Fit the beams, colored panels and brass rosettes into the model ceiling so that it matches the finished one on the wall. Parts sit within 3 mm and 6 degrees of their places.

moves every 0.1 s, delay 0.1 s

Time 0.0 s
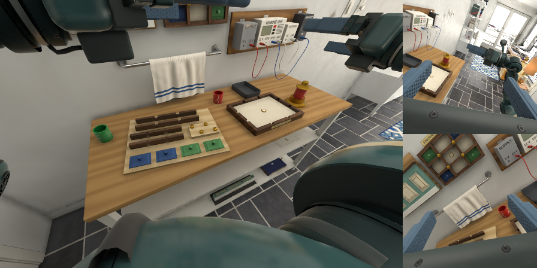C544 R567518350455506589583540539110e615580274 L501502304581508559559485421110e406553277 E476544

hold
B501499498
B504495493
B507489486
B511484480
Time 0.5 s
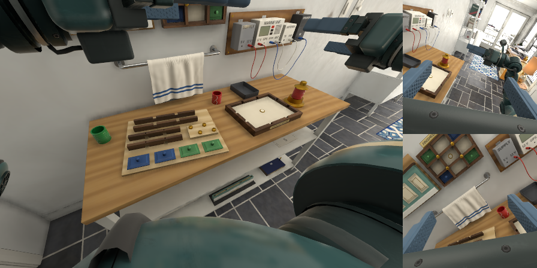C544 R567518350455506589583540539110e615580274 L501502304581507559559485421110e406553276 E476544

B514479474
B517475468
B519471462
B521467458
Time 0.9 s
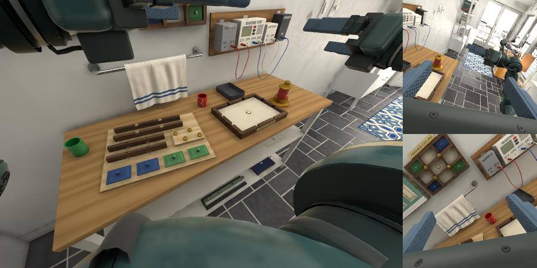C544 R567518350455506589583540539110e613580274 L501502304581507559559485421110e405553274 E476544

B522465456
B523463454
B524462452
B524462451
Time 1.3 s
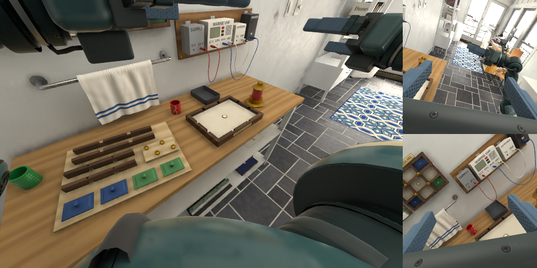C544 R567518350455506589583540539110e613580274 L501502304581507559559485421110e404553273 E476544

B523463452
B522465455
B521467458
B520470461
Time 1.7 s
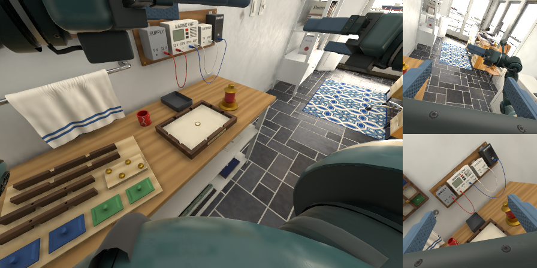C544 R567518350455506589583540539110e613580274 L501502304581508559559485421110e404553273 E476544

B518473466
B515477471
B511482477
B508488483
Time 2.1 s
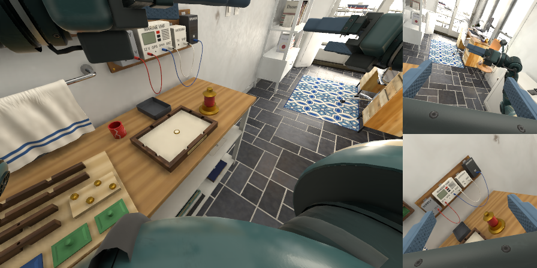C545 R567518350455506589583540539110e614580274 L501502304581508559559485421110e405553275 E476544

B505493490
hold
hold
hold
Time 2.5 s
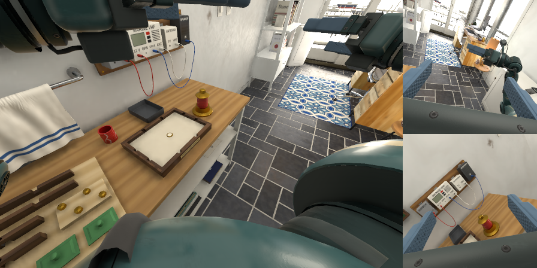C545 R567518350455506589583540539110e615580274 L501502304581508559559485421110e406553277 E476544

hold
hold
E504499
E523493
E553482
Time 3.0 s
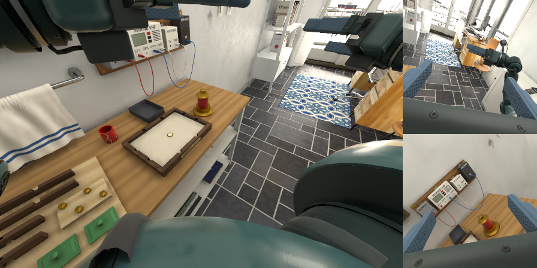C544 R568518350456506589583540538110e615580273 L501502304581508559559485421110e406553277 E476544

E587471
E613463
E623460
E616462
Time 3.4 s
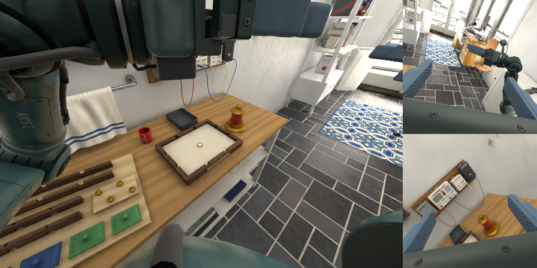C539 R600520323484506599591540512110e623582236 L524504300595508532532485407110e425555302 E494539

E592470
E557481
hold
hold
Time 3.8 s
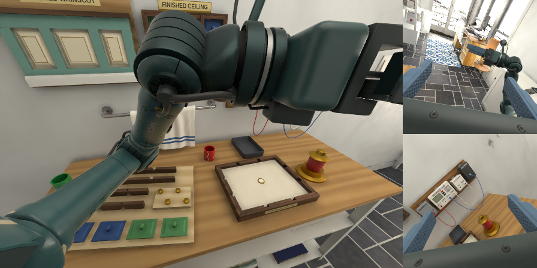C531 R631523272527506596587540473110e615585184 L551507283599508489490485402110e462558326 E519531

hold
hold
hold
hold
L494493505501500502460
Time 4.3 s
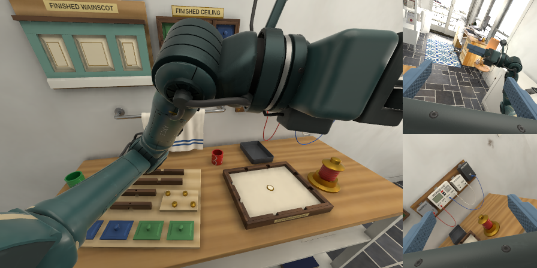C530 R632523267530506595586540470110e613586179 L553508281599508486487485402110e466558327 E521530

L486488512502500505460
L474498523503499509460
L464514532504498513460
L458526538504499515460
